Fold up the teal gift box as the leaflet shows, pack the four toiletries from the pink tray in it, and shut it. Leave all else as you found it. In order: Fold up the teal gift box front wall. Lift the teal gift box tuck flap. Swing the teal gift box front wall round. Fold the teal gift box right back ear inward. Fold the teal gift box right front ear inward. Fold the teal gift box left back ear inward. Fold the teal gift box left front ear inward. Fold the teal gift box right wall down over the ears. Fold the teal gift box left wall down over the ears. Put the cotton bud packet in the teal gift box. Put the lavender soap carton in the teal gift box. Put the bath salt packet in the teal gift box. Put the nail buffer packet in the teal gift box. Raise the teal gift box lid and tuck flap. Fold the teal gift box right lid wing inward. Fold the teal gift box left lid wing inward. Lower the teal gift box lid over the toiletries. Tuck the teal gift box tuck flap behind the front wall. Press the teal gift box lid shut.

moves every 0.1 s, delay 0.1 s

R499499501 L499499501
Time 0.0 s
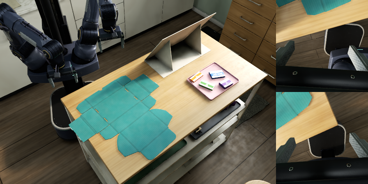C550 R402739462500600500404500472110e338664505 L461722511500600500404500472110e440661587

B500499502
B501496506
B502491511
B504486517
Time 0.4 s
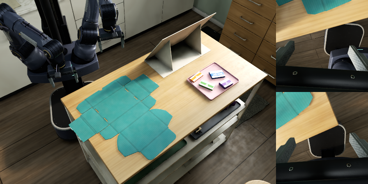C550 R402739462500600500405500470110e338664504 L461722512500600500405500470110e438661587

B505481523
B506477530
B507473535
B508469540
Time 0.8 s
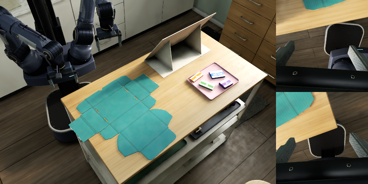C550 R402739460500600500407500462110e335664497 L456722515500600500407500462110e428661588

B509464547
B510462550
B512457556
B513454559
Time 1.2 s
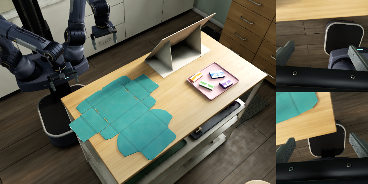C550 R404739458500600500414500449110e331664484 L448722520500600500414500449110e410661588

R499500500 B514450564
B516447569
B517445572
B517442576
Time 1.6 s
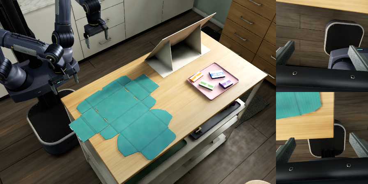C550 R406739455500600500426500432110e330664465 L437722525500600500426500432110e386661584

B517441577
B519439581
B520438582
B520435584
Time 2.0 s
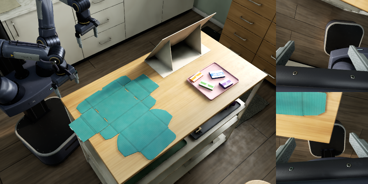C550 R409739452500600500442500419110e331664450 L425722528500600500442500419110e366661576

B519435584
B520433588
B521434587
B521434587
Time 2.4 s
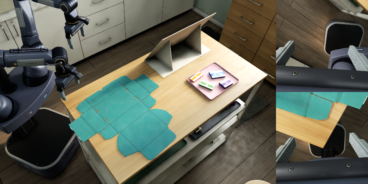C550 R413739449500600500467500406110e341664423 L407722526500600500467500406110e334661553

L500500500 B521433588
B520433587
B520435585
B520436584
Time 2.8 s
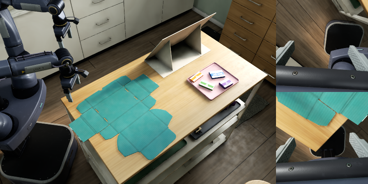C550 R418739448500600500492500400110e355664404 L393722521500600500493500400110e315661528

B519438582
B518440578
B518441577
B517444574
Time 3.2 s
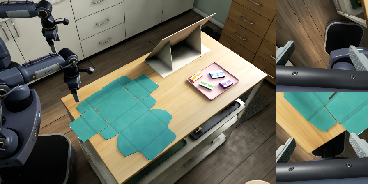C550 R422739448500600500516500401110e372664391 L381722513500600500516500401110e303661502

B516447570
B515449566
B513453560
B512456557
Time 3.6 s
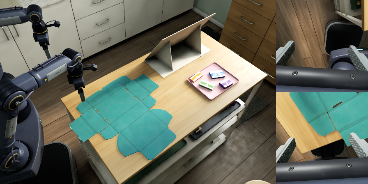C550 R426739449500600500535500406110e388664382 L373722504500600500535500406110e299661478

B511460553
B510464547
B509467543
B508471537
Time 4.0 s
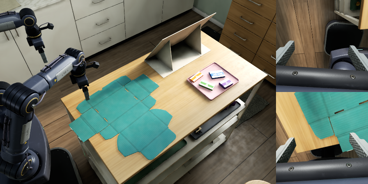C550 R429739450500600500549500413110e401664379 L368722497500600500549500413110e298661461

B506475532
B505480526
B504485519
B503489514
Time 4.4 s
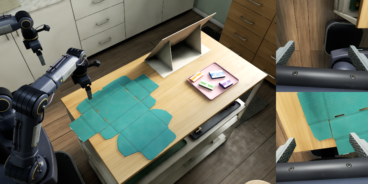C550 R430739451500600500556500417110e408664377 L365722493500600500556500417110e299661451

B501494508
B500496504
B501489505
B502475511
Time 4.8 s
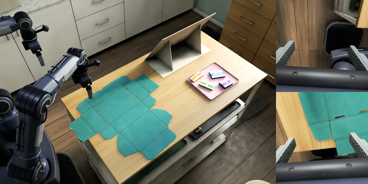C550 R430739451500600500557500418110e410664376 L365722491500600500557500418110e300661447

B504461518
B505450523
B505442526
B505441526
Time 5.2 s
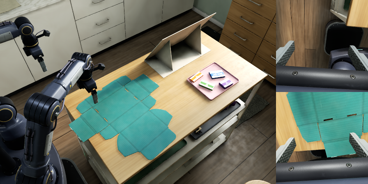C550 R440739440500600500562500422110e424664365 L372722476500600500562500422110e309661429

B505444526
B505451523
B504460518
B502474511
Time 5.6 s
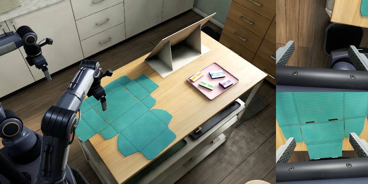C550 R450739430500600500567500426110e438664355 L380722462500600500567500426110e320661411

hold
hold
hold
hold
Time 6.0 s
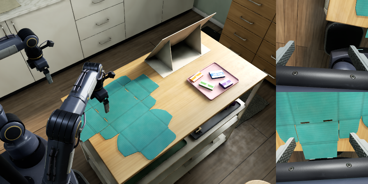C550 R450739430500600500568500427110e440664353 L380722461500600500568500427110e322661408

hold
hold
hold
R514506498506500505472 L520508501500500500497
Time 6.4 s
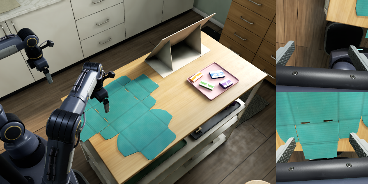C550 R451739429500600500568500427110e440664353 L380722460500600500568500427110e322661408

R529513497511500510460 L540518503499500499493
R537516496513500512460 L551522504
R536516496513500512460 L550522504499500499490
R534515496513500512460 L548521503
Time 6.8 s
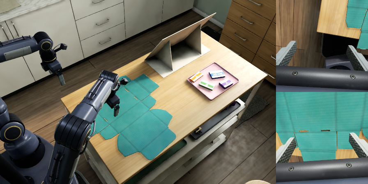C550 R462744429486598514567520428102e448665348 L397729462500600498568499427100e330661417

R533514497513500512460 L547521504500500498497
R535514497514500512460 L549521504500500498500
R532513497513500511460 L548521504499500498496
R521508497508500507460 L549522504
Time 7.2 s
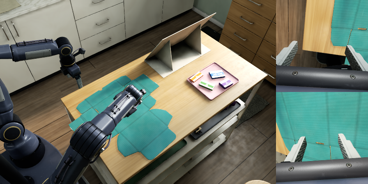C550 R479751428468588534560547435050e463671343 L420740465502600497568496427093e350663432

R507502498503500502460 L549522505499499499497
R499499499501500500464 L548521505
L544520505500500498500
L527512503
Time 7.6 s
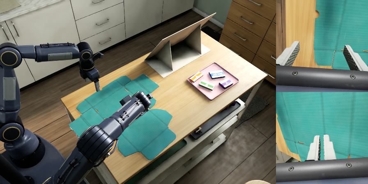C550 R481752427466586537559551437000e465672342 L440749467503600496569495427090e368670440

L510504501
hold
hold
hold
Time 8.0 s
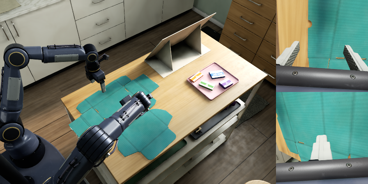C550 R481752427466586537559550437000e465672342 L443750467504600496568494427090e371671441

hold
L498498499
R498499499
hold
R499499500
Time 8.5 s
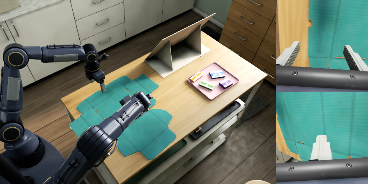C550 R480752427466586537559550437000e465672342 L443750467504600496568494427090e370671441

hold
hold
R496518503 L500517499
R492536507 L500534499
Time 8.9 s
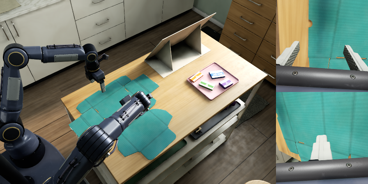C550 R480754428466586537559550437000e466673343 L443752467504600496568494427090e371671441

R492540507499500500500 L501539499
R495529505 L501531498
R496521502 L500524498500500500500
R497515501 L500517498
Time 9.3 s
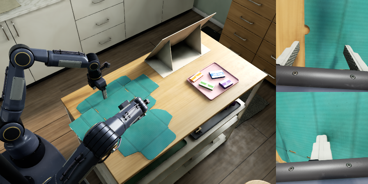C550 R478768431466587536559550437000e469677348 L443767467504600496568494427090e375675444

R498510500 L502509497
R498510500 L503504496
L504501495
L505501494
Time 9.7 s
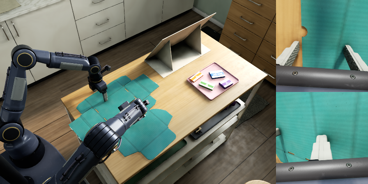C550 R478768431466586537559550437000e469677348 L444769466503600497569495427091e376675444

L505500495
R498509500
L502500497
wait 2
L502497497498501498500
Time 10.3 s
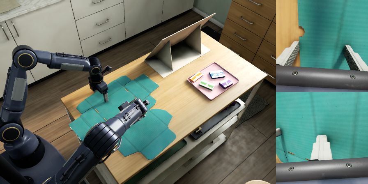C550 R478768431466586537559550437000e469677348 L445769465503600497569496427091e377676444

L502493497497501497500
L503488497495500495500
L503484496494500494500
L504480495492501492500
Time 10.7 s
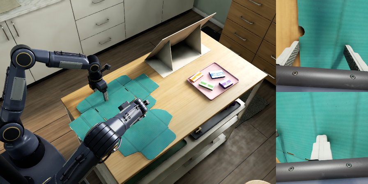C550 R478768431466586537559550437000e469677348 L445765465508599492568489428091e374675445

L505478494491501491500
L507477492490500490500
L509477490489500490500
L511478488489501489500
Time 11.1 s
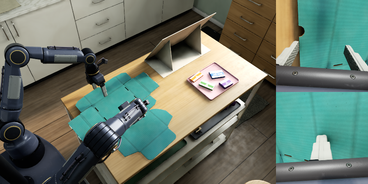C550 R478768431466587537559550437000e469677348 L445757465519596480566472431092e367674446

L511481488489501489500
L504491494490501490500
L496502503491501491500
L491518508493501493500
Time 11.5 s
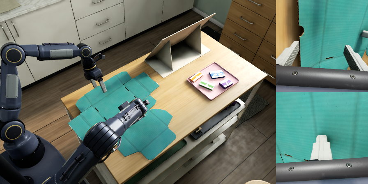C550 R478768431466587537559550437000e469677348 L445753465529590469562457434090e362675449

L491528509
L495523505
L500512500
L503503495
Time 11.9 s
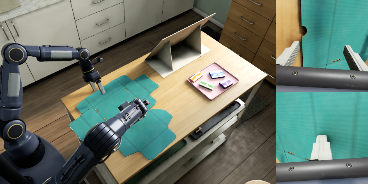C550 R478768431466586537559550437000e469677348 L443762467532588465560453435090e362678453

L505498493
L506488492499500499500
L508479491497500498500
L512474486
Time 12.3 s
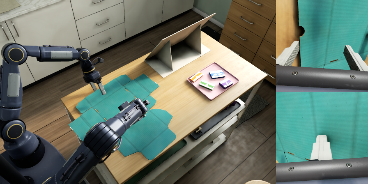C550 R478768431466587537559550437000e469677348 L444759466532588465560452436091e362677452

L516474481
L521477476
L522484474498501497497
L524490472
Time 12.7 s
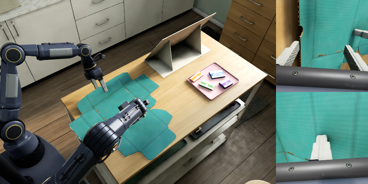C550 R478768431466587537559550437000e469677348 L449750461532588465561453436091e363675449

L521494476498500498487
L519500479
L518506480499500499488
L515512483
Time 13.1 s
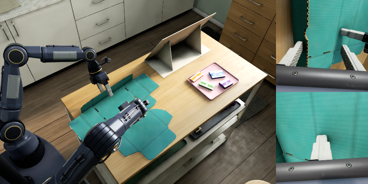C550 R478768431466586537559550437000e469677348 L458749451533587464560451436066e369675447

L511514488500500500486
L500509499504500504500
L491502509509501508489
L486500513511500510500
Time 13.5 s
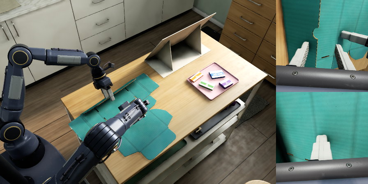C550 R478768431466586537559550437000e469677348 L459753450528591470562459433042e372675446

L485503514512500511493
L486508514512500511500
L487512513513500511491
L488517513513500511500
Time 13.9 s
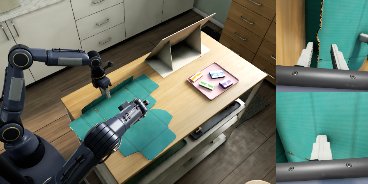C550 R478768431466586537559550437000e469677348 L453756456513598487567482428026e375673442

L489520511511500511500
L491524509509500509500e514506500
L494523505505500505500
L497515502
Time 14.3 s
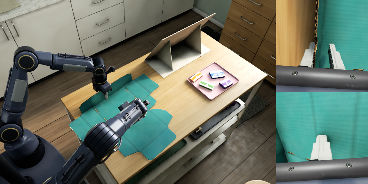C550 R478768431466586537559550437000e469677348 L450766460500600499568499427026e381675441

L499505501501500500497
hold
L499499500500500500474
hold
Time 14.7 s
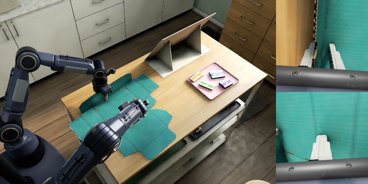C550 R478768431466586537559550437000e469677348 L450767460500600500568500427026e381675441

hold
hold
hold
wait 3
R502490495
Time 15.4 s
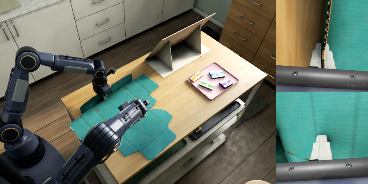C550 R478768431466586537559550437000e469677348 L450767460500600499568499427002e381675441

R507472488500500500510 L500500499
R514466479503502501507 L505500494
R519474470506504502509 L510500487501501500500
R524487463508505503500 L515500483501502500500
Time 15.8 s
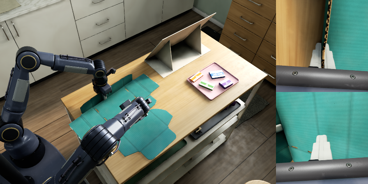C550 R482759425466585540557552437000e467673338 L451767459500600500568500427002e383676440

R527494459510506503505 L516500482500502500500
R527497458510506503500 L517500481500502500500
R527497458510506503505 L517500481500503500500
R528497457510506504500 L517500480
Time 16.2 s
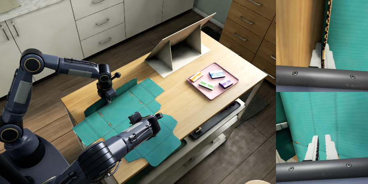C550 R494756408466577554549564441018e468671323 L458767451500600500566500425002e389677438

R528497456510506504505 L517500481500502500500
R528497456510506503500 L517500480500502500500
R527497457510506503505 L516500481500503500500
R527497458510506503500 L515500483
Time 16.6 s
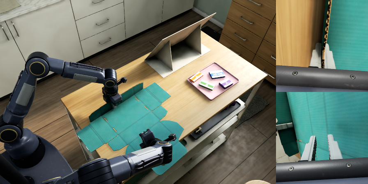C550 R505755391468567567542573446023e469672315 L465767444500600500564500423002e393679435

R528497458510506504504 L514500484500502500500
R528498457510506504500 L513500485
R529500457510506503505 L512500487500502500500
R529502458510506503500 L510500489
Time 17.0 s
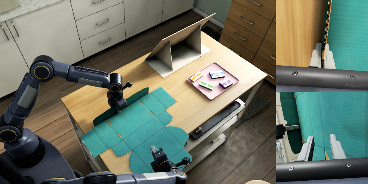C550 R519754370472553580532584456037e474678306 L472767437500600500562500422002e400681432

R529503459510506503505 L507500491
R530505458511506503500 L504500494500501500500
R529505459510506503504
R527508462510506504500
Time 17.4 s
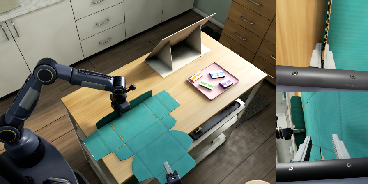C550 R532756353477539589524591467046e482689298 L476767433500600500561500420002e402682430

R525513464509506503500
R518526475506503502500 L498500500
R511535484
R504525494
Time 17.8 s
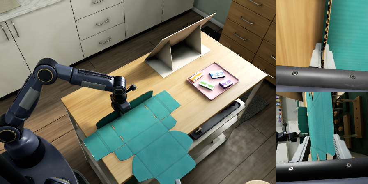C550 R542764339481528594519595475046e490705293 L476767433500600500561500420002e402682430

R500508498
hold
hold
hold
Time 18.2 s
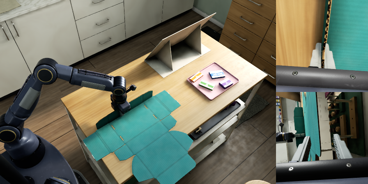C550 R543769338481528594519595475046e490706292 L475767433500600500561500420002e402682430

hold
R499499501
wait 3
R491498512
R483498523500501500500
R480497528
